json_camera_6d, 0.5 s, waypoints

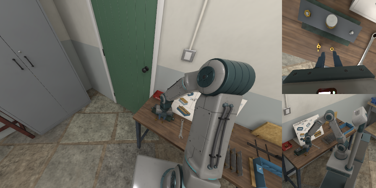R 166 190 750, 0 74 68, 99 11 -12, 26. Base. Camera 710, 0 -74 -67
{"arm": {"position": [0.166, 0.190, 0.750], "rotation": [0.160, -0.667, 0.728, 0.987, 0.108, -0.118], "gripper": 0.026}, "base": [0.000, 0.000, 0.000]}

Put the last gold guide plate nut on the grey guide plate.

{"arm": {"position": [0.178, 0.212, 0.766], "rotation": [-0.535, -0.566, 0.627, 0.845, -0.358, 0.397], "gripper": 0.026}, "base": [0.000, 0.000, 0.000]}
